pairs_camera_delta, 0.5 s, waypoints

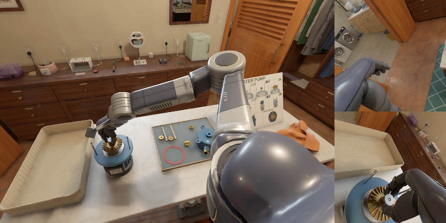R -228 113 617, 0 77 63, -82 -37 44, 17, tips 15 29 124, 24 61 125, 7 62 125, -10 41 56, -22 41 51. L -559 333 135, -1 77 63, 89 29 -35, 96, tips 15 12 123, 21 -106 124, 4 -106 125, -13 -107 122, -28 -104 102. Base. Head -43 40. Camera 661, 0 -77 -63

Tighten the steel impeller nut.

R: position x=+0 y=-1 z=+1 rotation rx=+0.0 ry=+43.6 rz=+35.9 grip=-15 thumb thumb_x=+2 thumb_y=+12 thumb_z=-3 index index_x=-1 index_y=-6 index_z=-2 middle middle_x=+0 middle_y=-8 middle_z=-3 ring ring_x=+0 ring_y=+2 ring_z=-1 little little_x=+0 little_y=+0 little_z=+0 | L: position x=+0 y=+0 z=+0 | base forward=+0 left=+0 turn_left=+0.0
